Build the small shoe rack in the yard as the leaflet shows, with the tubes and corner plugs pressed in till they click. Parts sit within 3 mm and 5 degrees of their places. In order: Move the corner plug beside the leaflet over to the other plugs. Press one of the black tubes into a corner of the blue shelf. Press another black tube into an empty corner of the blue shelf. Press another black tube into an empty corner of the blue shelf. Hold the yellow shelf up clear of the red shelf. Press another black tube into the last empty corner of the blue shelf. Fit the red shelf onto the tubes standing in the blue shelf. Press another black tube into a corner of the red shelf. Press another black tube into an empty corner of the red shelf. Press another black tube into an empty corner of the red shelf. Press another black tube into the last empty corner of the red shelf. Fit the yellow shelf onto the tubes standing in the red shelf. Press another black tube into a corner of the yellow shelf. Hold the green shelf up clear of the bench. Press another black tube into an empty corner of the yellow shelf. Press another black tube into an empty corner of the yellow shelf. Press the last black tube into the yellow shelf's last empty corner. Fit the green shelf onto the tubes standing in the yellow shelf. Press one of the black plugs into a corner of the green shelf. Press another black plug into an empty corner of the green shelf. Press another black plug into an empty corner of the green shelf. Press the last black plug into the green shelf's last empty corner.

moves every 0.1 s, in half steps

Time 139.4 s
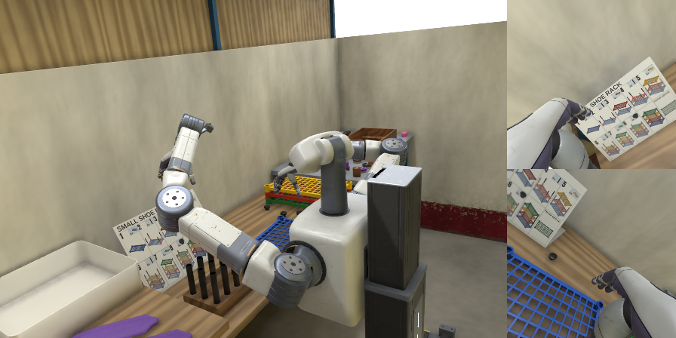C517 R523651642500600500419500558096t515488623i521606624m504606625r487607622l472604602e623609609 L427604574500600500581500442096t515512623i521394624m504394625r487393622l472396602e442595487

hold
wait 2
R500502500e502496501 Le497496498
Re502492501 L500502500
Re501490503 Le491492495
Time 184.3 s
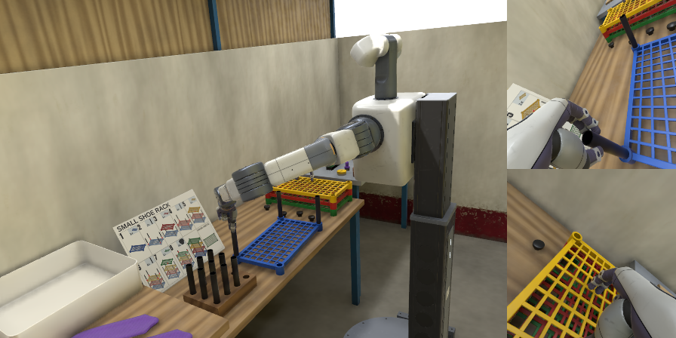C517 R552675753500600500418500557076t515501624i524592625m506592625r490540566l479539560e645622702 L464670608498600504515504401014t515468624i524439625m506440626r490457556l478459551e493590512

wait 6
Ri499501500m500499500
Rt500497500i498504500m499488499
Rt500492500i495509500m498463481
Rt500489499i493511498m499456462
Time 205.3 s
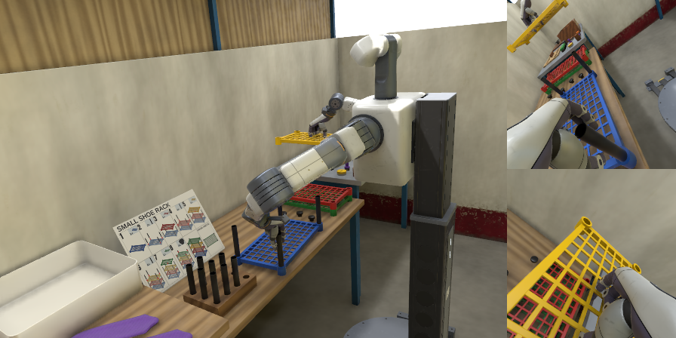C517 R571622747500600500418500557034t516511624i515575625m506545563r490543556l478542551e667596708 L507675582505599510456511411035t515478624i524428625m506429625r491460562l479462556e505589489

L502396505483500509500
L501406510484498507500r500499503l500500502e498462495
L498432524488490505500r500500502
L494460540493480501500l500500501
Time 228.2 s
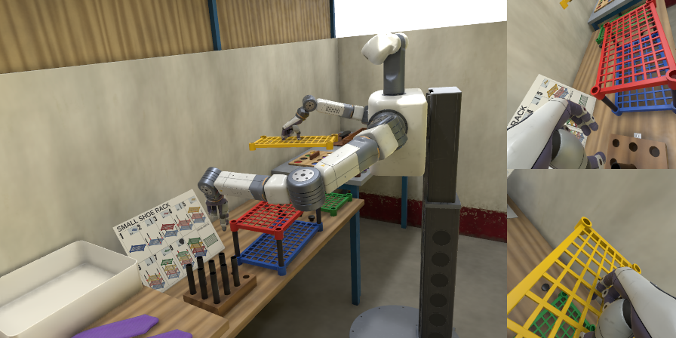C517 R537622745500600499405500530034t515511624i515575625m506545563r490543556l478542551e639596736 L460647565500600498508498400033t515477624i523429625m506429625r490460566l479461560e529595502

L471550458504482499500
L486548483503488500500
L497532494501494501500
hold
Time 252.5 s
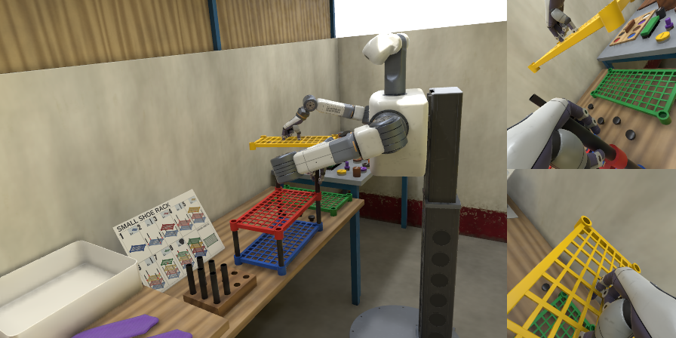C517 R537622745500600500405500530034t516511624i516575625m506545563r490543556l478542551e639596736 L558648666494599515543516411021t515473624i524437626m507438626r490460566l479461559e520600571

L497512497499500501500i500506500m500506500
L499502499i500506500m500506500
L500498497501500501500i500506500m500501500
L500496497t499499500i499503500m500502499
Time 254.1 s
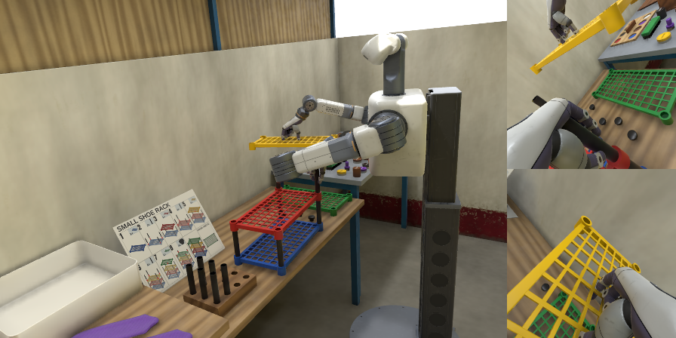C517 R536622745500600499405500530034t516511624i516575625m506545563r490543556l478542551e639596736 L557647666493599515543517411023t515476625i524439626m506438626r490460562l479461556e520599570

L500462500494500497500t500507499i500488499m500489499r500500502l500500502
L500428503489500494500t500501500i500492500
L500400503485500493500t500497500r500500502l500500502e491426525
L497388500482498492500e492416527
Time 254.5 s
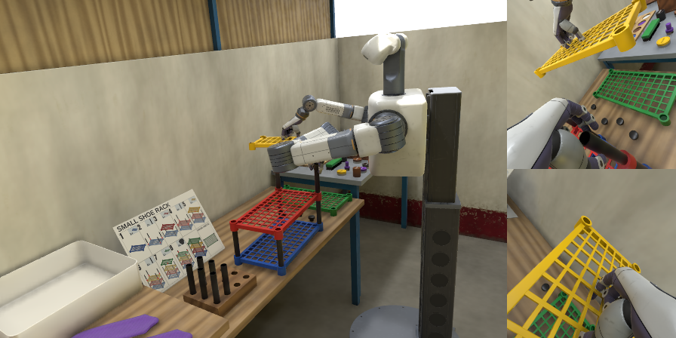C517 R536622745500600499405500530034t516511624i516575625m506545563r490543556l478542551e639596736 L557635666496599509543510411037t515480624i524428626m507428625r490460564l479461558e518591573

L492394494482498492500r500500502l500500501e493422515
L474418478486494494500e489446488
L449450455493486496500e481464451
L428476433499480499500e478488422
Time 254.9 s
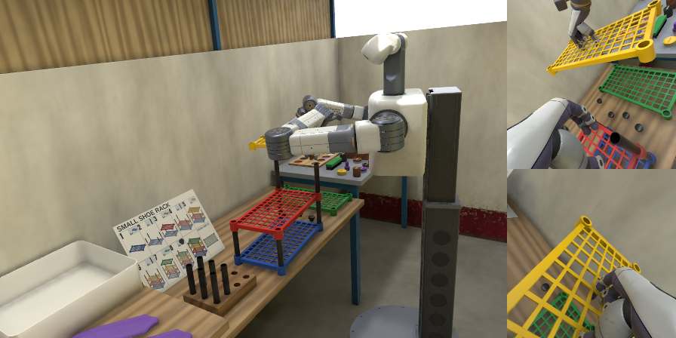C517 R537622746500600499405500530034t516511624i516575625m506545563r490543556l478542551e639596736 L551618660500600500549500413035t515478624i524429626m507428625r490460566l478461559e516579572

L416488420500476500500e480496406
L410494417500474500500e484502399
L409498416500474500500e491500398
L409506416500474500500e496502394
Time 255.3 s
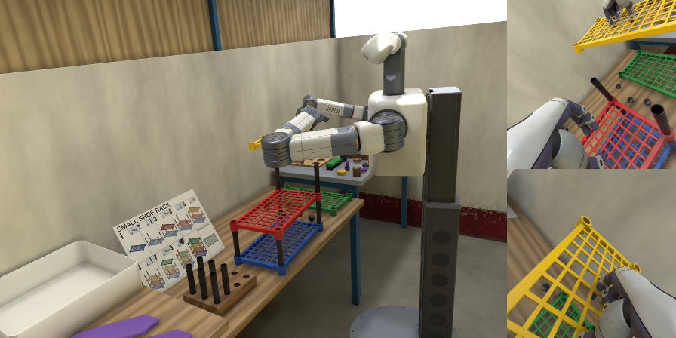C517 R536622745500600499405500530034t516511624i516575625m506545563r490543556l478542551e639596736 L536617646500600501562500421035t515478624i524429626m507428625r490460566l478461559e513579552

L409510416500474500500
L410518417499474499500
L409524416499474501500
Rt502517498 L410532417499474501500
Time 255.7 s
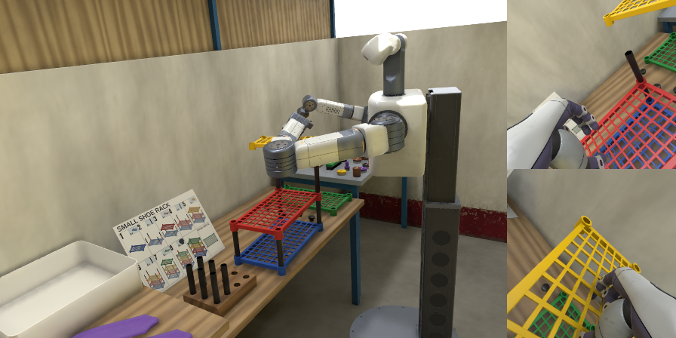C517 R536622745500600499405500530034t516511624i516575625m506545563r490543556l478542551e639597736 L518620630500600501574500433035t515478624i524429626m507428625r490460566l478461559e514581533

L413536420499474501500e522514418
L413536420500474500500e525510424
L413538420500474500500e526508428
L413540420500474500500
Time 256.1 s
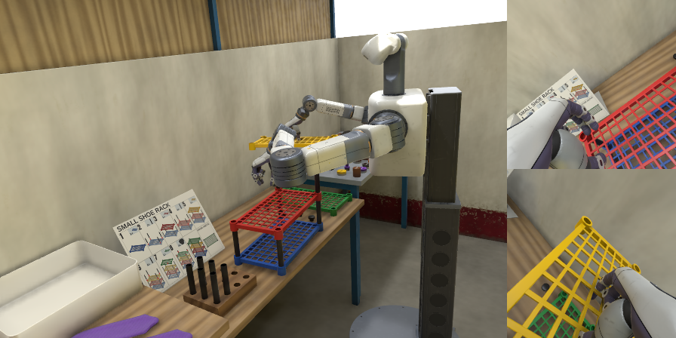C517 R537622745500600499405500530034t517511624i516575625m506545563r490543556l478542551e639596736 L499628613500600500586500449035t515478624i524429626m507428625r490460566l478461559e519583517

L413538420500474500500
L411538419500474500500
L411538419500474500500
L414538421499474501500e519502465
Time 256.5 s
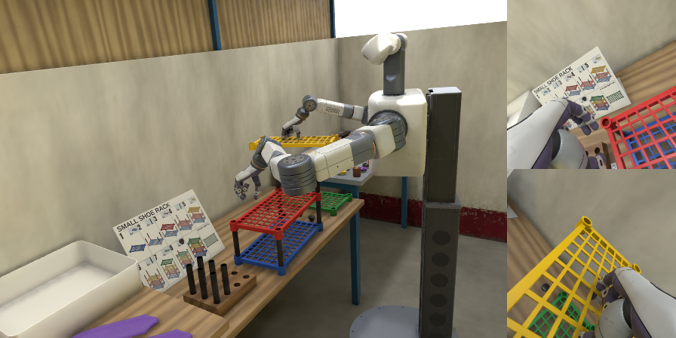C517 R537622745500600499405500530034t517511624i516575625m506545563r490543556l478542551e639596736 L482635597501600501594500465035t515478624i524429626m507428625r490460566l478461559e524586507

L414540419499474501500
L413536420500474500500
L411536419500474500500
L413538420501474501500
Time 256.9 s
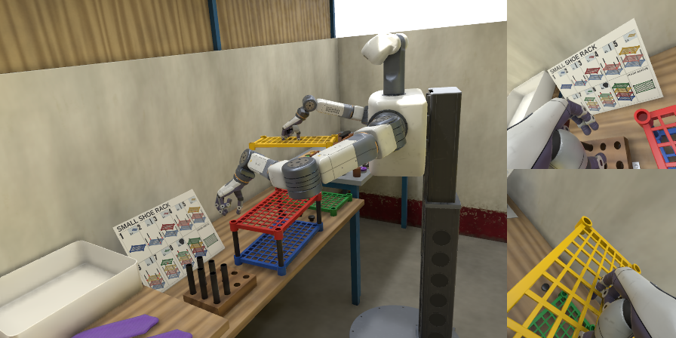C517 R537622745500600499405500530034t517511624i516575625m506545563r490543556l478542551e639596736 L465643581501600500598499481035t515478624i524429626m507428625r490460566l478461559e527587502

L413540420500474503500
L411538419499474501500
L413538420499476501500e494508511
L417544424500474500500e493508515
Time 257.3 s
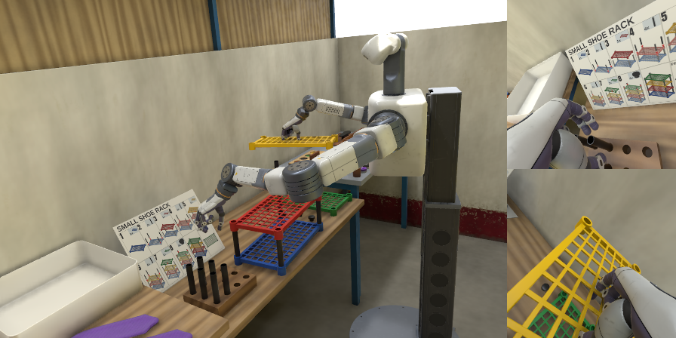C517 R536622745500600500405500530034t517511624i516575625m506545563r490543556l478542551e639596736 L450649568501600500600499496035t515478624i524429626m507428625r490460566l478461559e527589503

L423556427500472500500e490516524
L439570445500472500500e489530532
L461584465499474501500e491538537
L483580485500482503500e495536530
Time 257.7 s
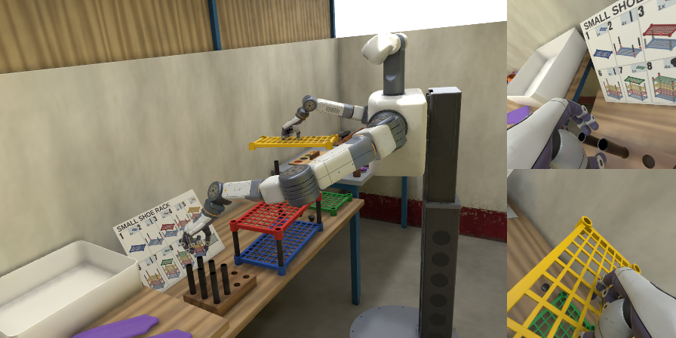C517 R536622745500600500405500530034t517511624i516575625m506545563r490543556l478542551e639596736 L438664556501600500599499516035t515478624i524429626m507428625r490460566l478461559e525594508

L496566496e495526521
Rt500517498i501484498 L500552500
L500544503
L501532501
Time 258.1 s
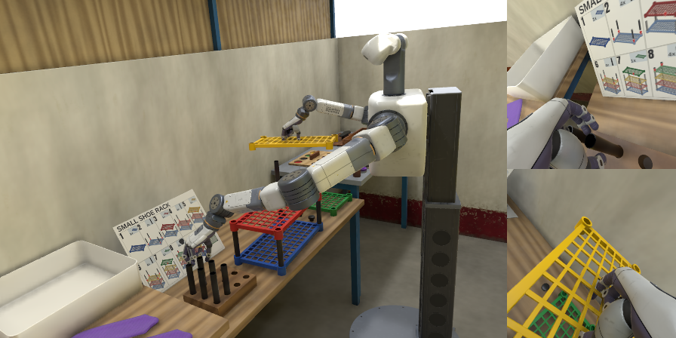C517 R537622745500600500405500530034t516512624i516576625m506545563r490543556l478542551e639597736 L437674556500600500598500518035t515478624i524429626m507428625r490460566l478461559e525599512

L500516500
hold
hold
Li500503499m500501500
L500502500t500496500i500507499m500505500
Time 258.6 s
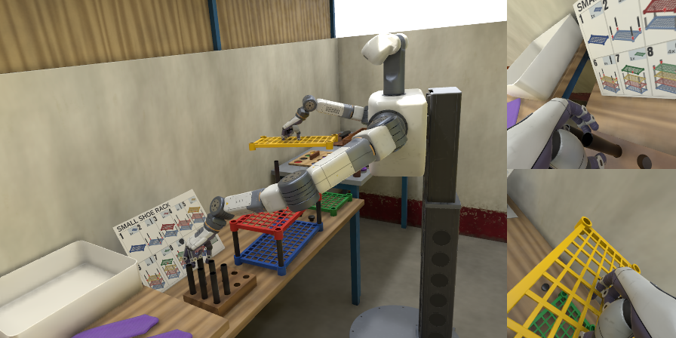C517 R537622745500600499405500530034t516512624i516576625m506545563r490543556l478542551e639597736 L437675556500600500598500518035t515478624i524429626m507428625r490460566l478461559e525600512

L501506499i500506500
Lm500505500
Lt499497500i500504500m500505500
Lt499497500i500505500m500505500
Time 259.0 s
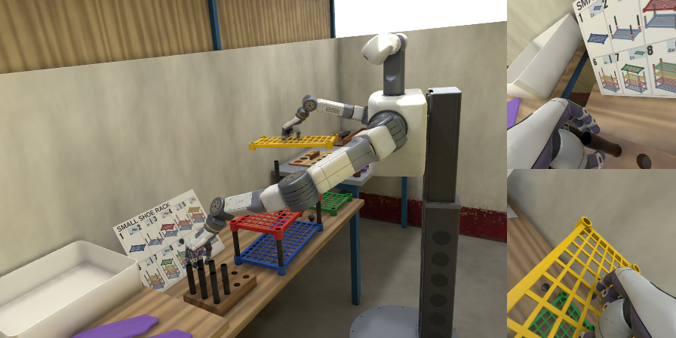C517 R536622745500600499405500530034t516512624i516576625m506545563r490543556l478542551e639597736 L437676556500600500598500518023t515474624i524436625m506435625r490460566l478461559e525600513

Lt500496500i500505500m500505500
Lt500496500i500505500m500505500
L500496500t500496500i500506500m500505500
L500476500t500499500i499501500m500501500
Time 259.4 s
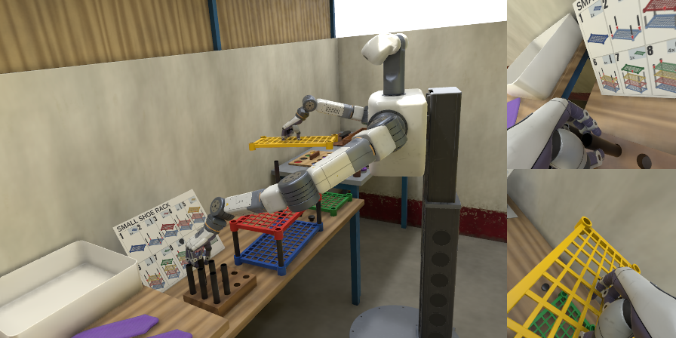C517 R536622745500600499405500530034t516512624i516576625m506545563r490543556l478542551e639597736 L437676556500600500598500518017t515472625i524441626m507440626r490460566l478461559e525600512

L500452500t501491497i499504498m500503498r500499498l501500499
L501426504t502482494i498507497m499506496r500500497l501500497
L504410507500502500500t502478493i498510496m499509495
L511412517500514500500r500500497
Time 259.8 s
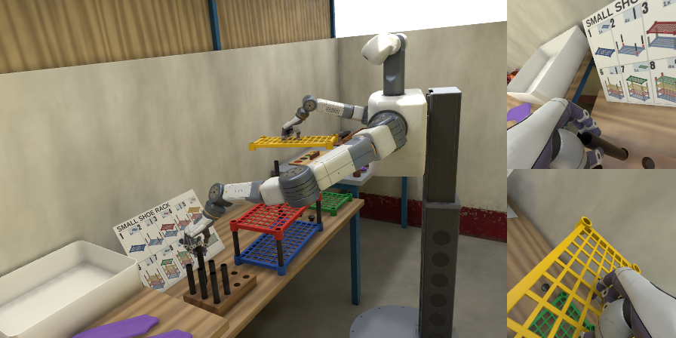C517 R536622745500600499405500530034t516512624i516576625m506545563r490543556l478542551e639597736 L438661557500600500599500517014t515469624i524441625m506440625r491460564l479461557e525595509

L516422529500530500500i498511496m500510496r500500497l500500498e503460475
L522430537500540500500l500500498
L523432542500540500500r500500497l500499498
L524432543499540499500
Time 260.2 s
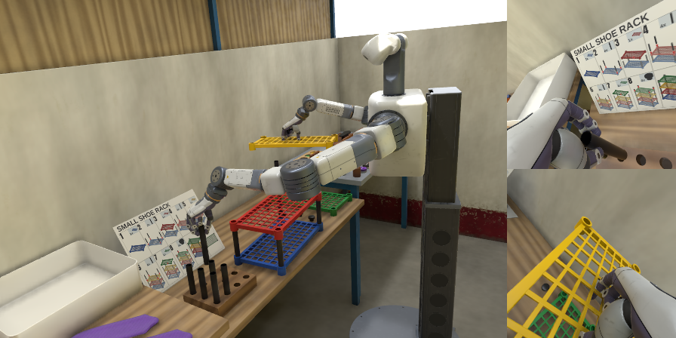C517 R536622745500600499405500530034t516512624i516576625m506545563r490543556l478542551e639597736 L442648564499600500600501492014t515469624i524441625m507440625r491460560l479460554e526589504

L524432546499542499500r499500497l500499498
L524434546501542499500
L526440547501542499500
L526444547501540499500r500499498l500499498
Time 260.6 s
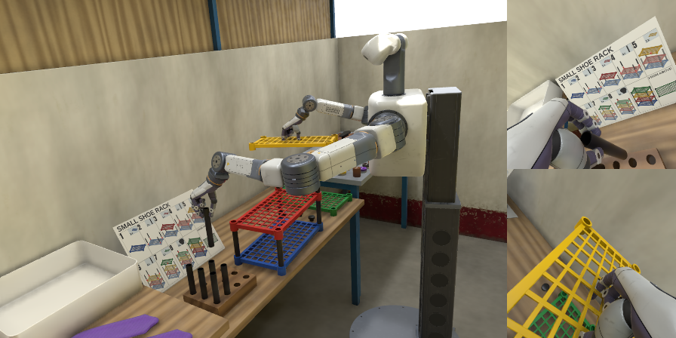C517 R536622745500600499405500530034t516512624i516576625m506545563r490543556l478542551e639597736 L447635573500600500594500465014t515469624i524441625m507440625r490460558l478459553e526584503

L530450552500542500500
L530456554500540500500
L533464557500542500500r500498499
L532470560501542499500e490486515
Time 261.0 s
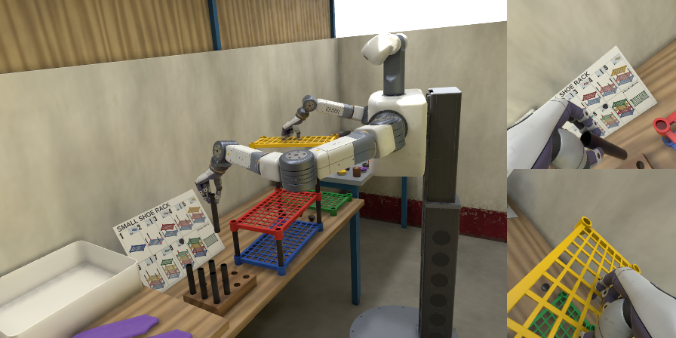C517 R537622745500600499405500530034t516512624i516576625m506545563r490543556l478542551e639597736 L452628582500600500582500443014t515469624i524441625m507440625r490459556l478458551e525582505

L534476562501542499500
L537482565500542500500
L537490567500540500500
L537498567500540500500
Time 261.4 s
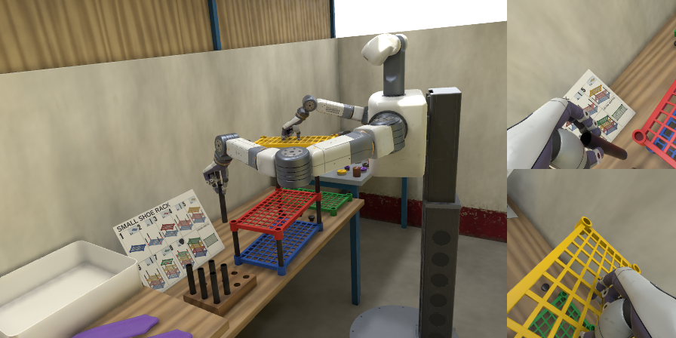C517 R537622745500600500405500530034t516512624i516576625m506545563r490543556l478542551e639597736 L460624596500600500561500421014t515469624i524441625m507440625r490458556l478458551e522581509

Rt499517498i501483497 L535502566501538499500
L530504554501530499500
L523504539500522500500
L514502520500512500500
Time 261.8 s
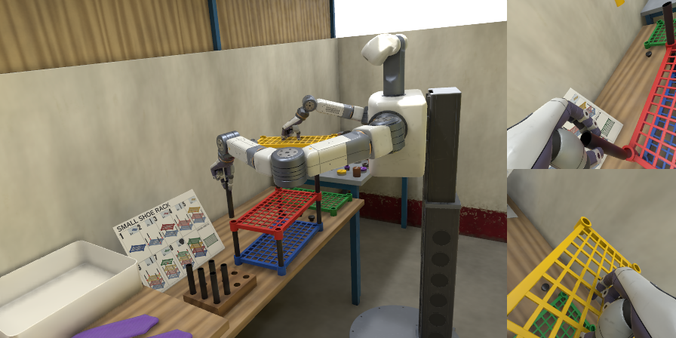C517 R536622745500600499405500530034t515511624i515575625m506545563r490543556l478542551e639597736 L465625606500600500545500410014t515469624i524441625m507440625r490458556l478458551e519583516

hold
hold
hold
hold
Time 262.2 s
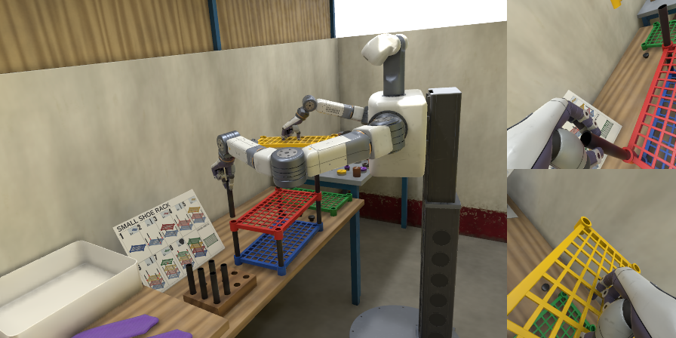C517 R536622745500600499405500530034t515511624i515575625m506545563r490543556l478542551e639597736 L465625607500600500544500410014t515469624i524441625m507440625r490458556l478458551e519583516

L501510499503500500500
L503520497506500500500
L503526497
L501524499
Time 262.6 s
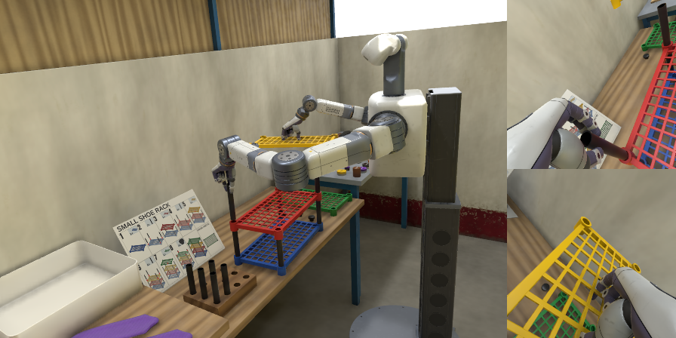C517 R536622745500600499405500530034t515511624i515575625m506545563r490543556l478542551e639597736 L466628606500600503544502410014t515469624i524441625m507440625r490458556l478458551e520585515

L500524500
Rt502517498 L500524500
L500516500
hold
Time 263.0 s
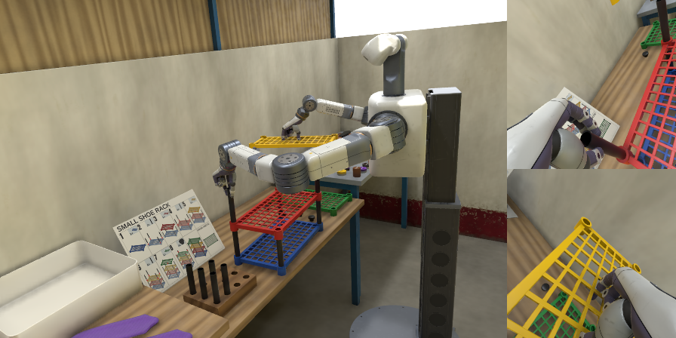C517 R536622745500600499405500530034t515511624i515575625m506545563r490543556l478542551e639597736 L466632606500600502544502410014t515469624i524441625m507440625r490458556l478458551e520587515

hold
hold
L501512499503500503500t502485496i498508498m499508497e504502493
L501528499508500506500t501495499i499503499m500503499e510512485
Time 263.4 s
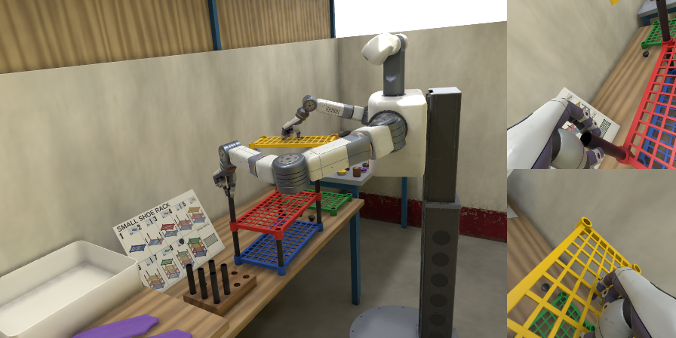C517 R536622745500600499405500530034t516511624i515575625m506545563r490543556l478542551e639597736 L466633606500600503544503410014t515469624i524441625m507440625r490458556l478458551e520587515

L502556496518500510500t500501500i500499500m500499500e519532474
L502578493522500512500t500503500i500497500m500497500e525548471
L500592492t500504500i500496500m500496500
L499574496
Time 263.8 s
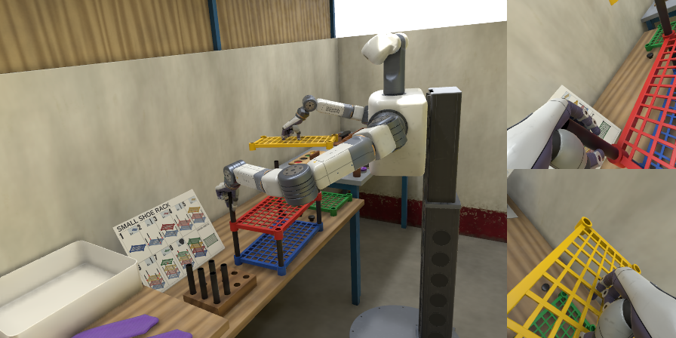C517 R536622745500600500405500530034t516511624i515575625m506545563r490543556l478542551e639596736 L465647606494599514543516411021t515473624i524438626m506436625r490458556l478458551e524594510

L500556500497500500500t500501500i500495500m500497500r500501502l500501501
L504552496494500497500t500499500r500502503
L504554493493500496500t500498500l500501501
Lt500497500l500500501
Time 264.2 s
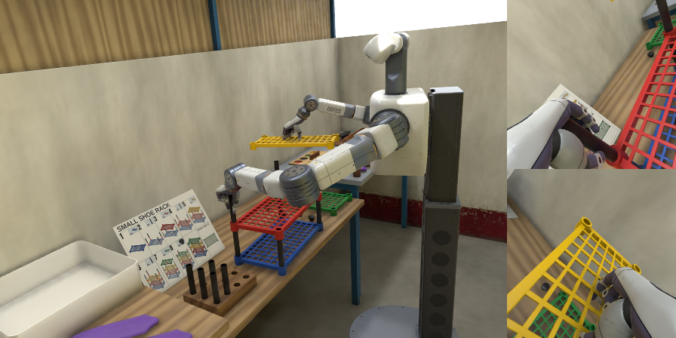C517 R538622745499600499405500530034t516511624i515575625m506545563r490543556l478542551e639596736 L465648607493599515543516411026t515475624i524434626m506434625r490460559l478459552e524596512

Lt500496500r500500502l501500502
hold
Lt500495499
L503546492t501498500i500506500m500505500r500500506l500502506
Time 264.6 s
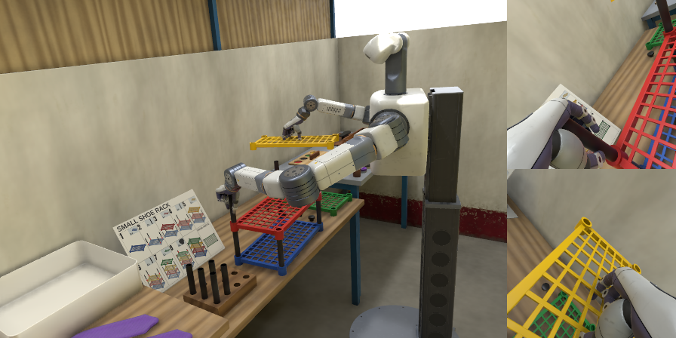C517 R538622745500600499405500530034t516511624i515575625m506545563r490543556l478542551e639596736 L465648607493599514543516411026t514474625i524434626m506434625r490460560l479460554e524596512

L502534493497502497500
L502522493499502499500i500506500m500505500l500501505
L500508494501500501500i500506500m500505500
L502502496i500506500m500505500
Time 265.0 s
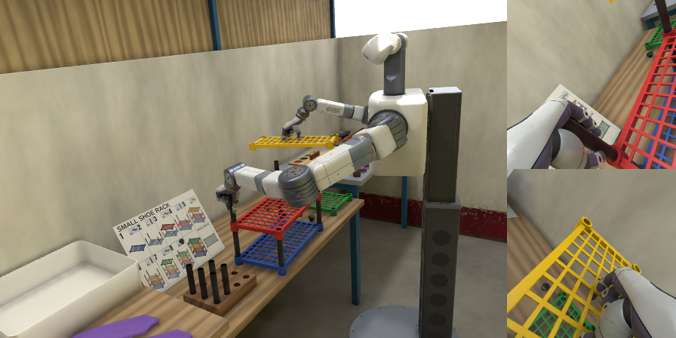C517 R537622746500600499405500530034t516511624i515575625m506545563r490543556l478542551e639596736 L465648607493599514543516411019t515475625i524442626m506441625r490460566l478461560e524596511

L500498497503500500500i500506500m500505500
L500496497t500498499i500502499m500506499
L500492497t500492499i499503499m500502499
L500490497t501485497i499505498m499503498r500500498l501499498
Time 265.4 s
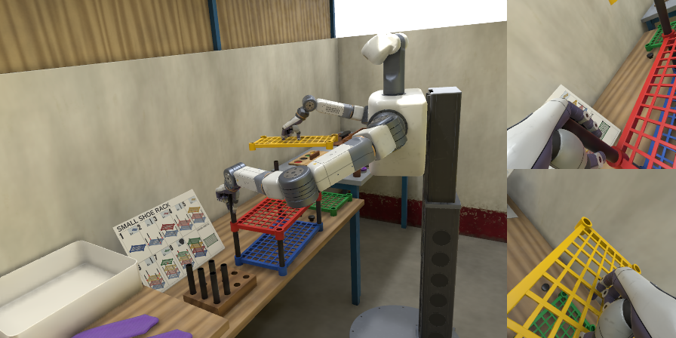C517 R536622745500600499405500530034t516511624i515575625m506545563r490543556l478542551e639596736 L466647606493599515543517411017t515475625i524444626m507443626r490460566l478461560e525596510

Lt501482496i498507498m499504497r500500497
Lt501486496i499506497l501500497
Lr500500497l501500497
Li499507498r500500497
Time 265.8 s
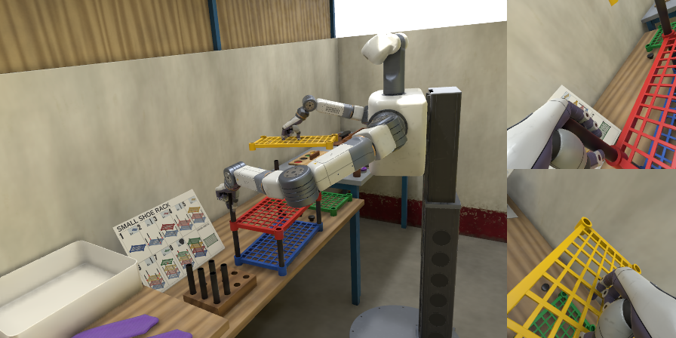C517 R536622745500600499405500530034t516511624i515575625m506545563r490543556l478542551e639596736 L466646606493599515543517411015t515473625i524444625m506443625r490460562l479460556e525596510

Lt501490498i499505499m500504498r500500498
L500502500t500497500i499502500m500501500r500500501l500500501
L500506500t500501500i500499500m500499500
Rt500517498 L500506500t500503500i500496500m500497500
L500498500t500504499i500495499m500495499r500500501
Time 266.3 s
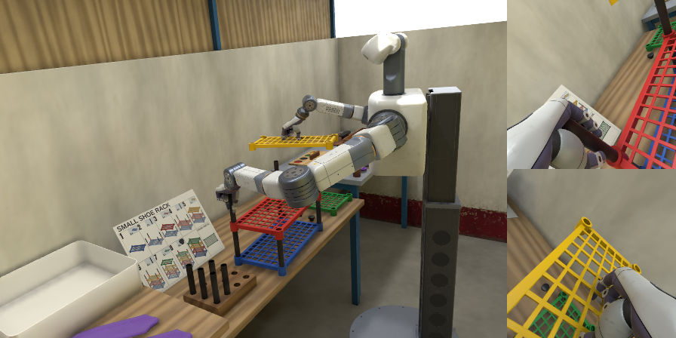C517 R536622745500600499405500530034t516511624i515575625m506545563r490543556l478542551e639596736 L465647606493599515543517411019t515475625i524442626m506441626r490460563l479460557e525596510

L500474500496500498500t500509499i500485499m500486499r500500502l500500502
L500446500492500497500t500505500i500488500m500488500e489464503
L500412503486500494500t501500500r500500502
L500392503483500491500t500496500i499498500l500500501
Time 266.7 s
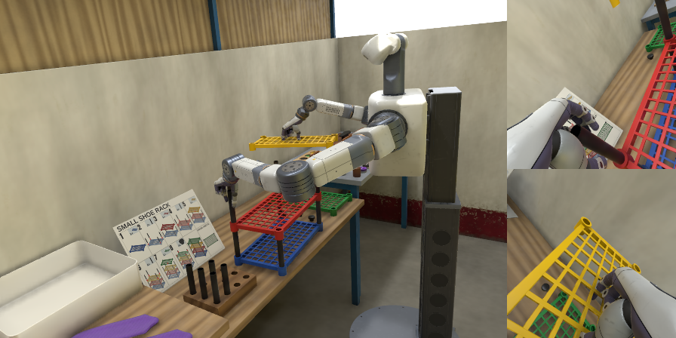C517 R536622745500600500405500530033t515511624i515575625m506545563r490543556l478542551e639596736 L465638606495599511543512411038t515481625i524429626m506429625r491460565l479460558e523590511

L497388497483498491500r500500501
L493404484485494493500
L487436457489482494500
L481464430494470497500e514472465
